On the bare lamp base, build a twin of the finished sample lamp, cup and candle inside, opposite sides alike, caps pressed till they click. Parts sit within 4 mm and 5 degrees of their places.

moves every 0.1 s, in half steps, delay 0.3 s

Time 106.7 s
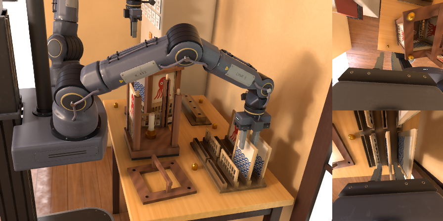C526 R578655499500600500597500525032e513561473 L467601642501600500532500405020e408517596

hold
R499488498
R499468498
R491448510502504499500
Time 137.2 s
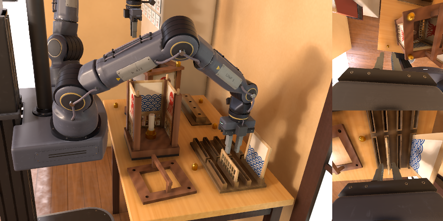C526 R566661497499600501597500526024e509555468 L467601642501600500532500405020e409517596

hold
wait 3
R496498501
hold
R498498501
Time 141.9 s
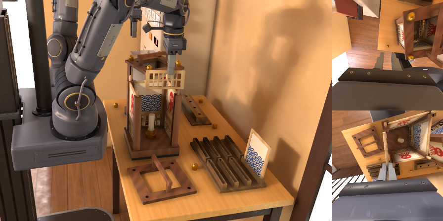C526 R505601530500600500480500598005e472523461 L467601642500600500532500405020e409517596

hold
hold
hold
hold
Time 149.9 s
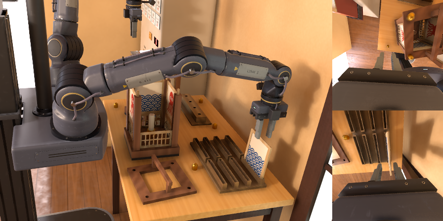C526 R591645502500600500597500525032e517571479 L467601642500600500532500405020e408517596

R498514501
R496530501
R496536500
R497532499
R498524501
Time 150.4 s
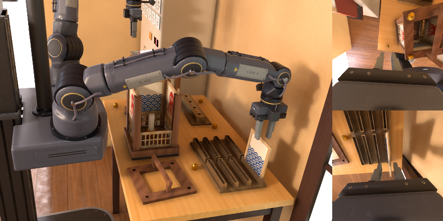C526 R591648502500600500597500525032e517571479 L467601642501600500532500405020e408517596

R498518501
R497508499
hold
hold
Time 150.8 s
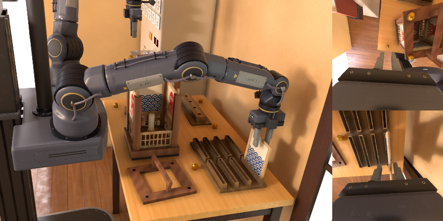C526 R590655502500600500597500525032e518575479 L467601642500600500532500405020e408517596

hold
R498498501500500500468
hold
hold
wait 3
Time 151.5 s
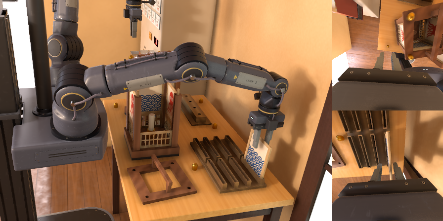C526 R590655502500600500597500525032e519575479 L467601642501600500532500405020e408517596

hold
hold
R499488498
R499468498
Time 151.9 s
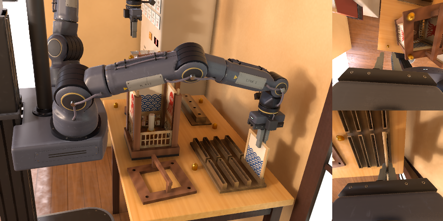C526 R590655502500600500597500525005e519575479 L467601642501600500532500405020e408517596

R494444500499502498500
R486426503500506500500
R466418506500514500500
R435416515500528500500
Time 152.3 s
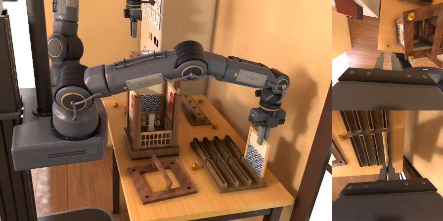C526 R591651502500600500597500525005e518574479 L467601642500600500532500405020e408517596

R412422522500540500500
R402430524501544502500
R400436524501546502500
R400438524501546502500
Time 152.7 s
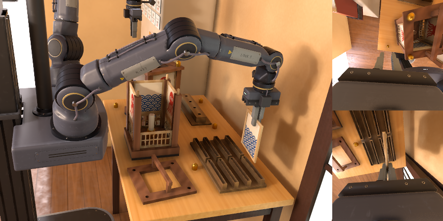C526 R581633505501600500600499509005e511558477 L467601642500600500532500405020e408517596

R399434527501546502500
R401434526499546503500
R398434525499546503500
R400436524501546502500
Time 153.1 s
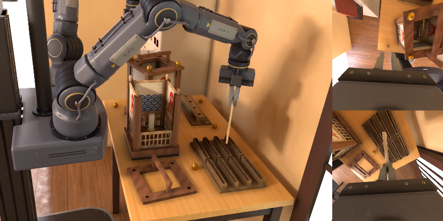C526 R556617511501600500596499470005e492534473 L467601642500600500532500405020e409517596

R401436526500546500500
R399434527501546502500
R398434525501546502500
R400436524499546503500
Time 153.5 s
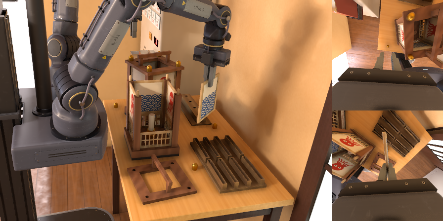C526 R538605517501600500582499443005e479526471 L467601642500600500532500405020e409517596

R399434527499548503500
R397434528500548500500
R405448525500544500500
R416472521501538502500
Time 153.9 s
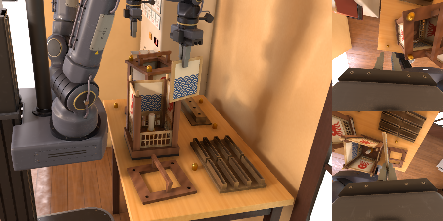C526 R516591523500600499557499418005e465520466 L467601642500600500532500405020e409517596

R440498516501526502500
R469518507500514500500
R489522500
R497512499
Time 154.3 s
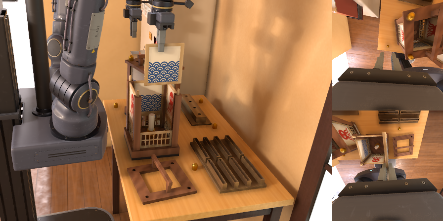C526 R497582528500600500529500404005e456518462 L467601642500600500532500405020e409517596

hold
hold
R499508498
R502518499
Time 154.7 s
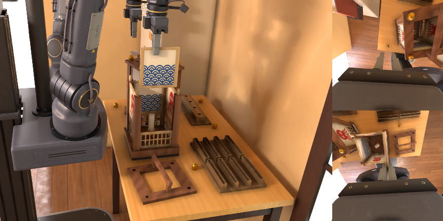C526 R494586529500600499525499403005e455518462 L467601643500600500532500405020e409517596

R502524499
R499528498
R497526499502500499500
R497520499
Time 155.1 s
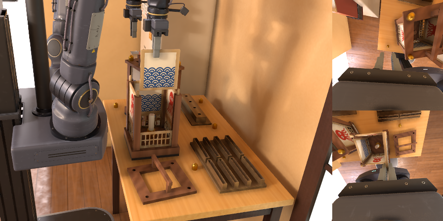C526 R495589529500600499526499403005e456518462 L467601643501600500532500405020e409517596

R497516499
R499514498
R499508498
hold
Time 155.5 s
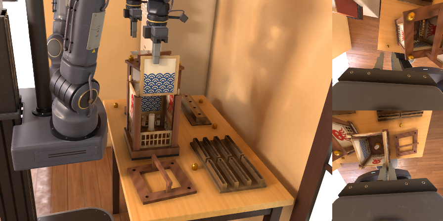C526 R495594529500600500525500403005e456518462 L467601642501600500532500405020e409517596

hold
R497516499
R497538499
R497556497
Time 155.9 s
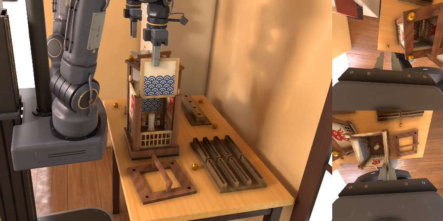C526 R495596529500600500525500403005e457518463 L467601643501600500532500405020e409517596

R497566499
R499570498
R499570498
R497570499
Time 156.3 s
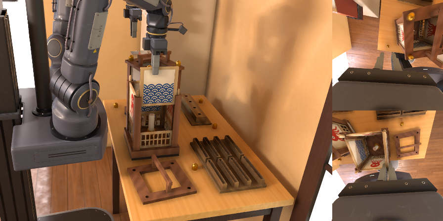C526 R495605529500600500526500403005e458518465 L467601642501600500532500405020e409517596

R497568499
R499556498
R499542496
R497528497
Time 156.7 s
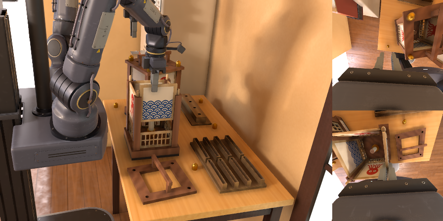C526 R495621529500600500526500403005e464519470 L467601643501600500532500405020e409517596

R497520499
R497510499
R499502498
hold
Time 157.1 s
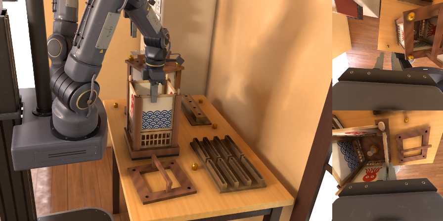C526 R495631529500600500526500403005e469520476 L467601643501600500532500405020e409517596

hold
R497502499500500500529
hold
hold
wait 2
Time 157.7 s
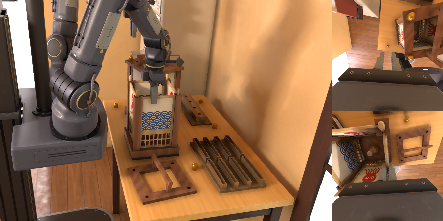C526 R495631529500600500525500403005e469520476 L467601643501600500532500405020e409517596

hold
hold
hold
R499496498
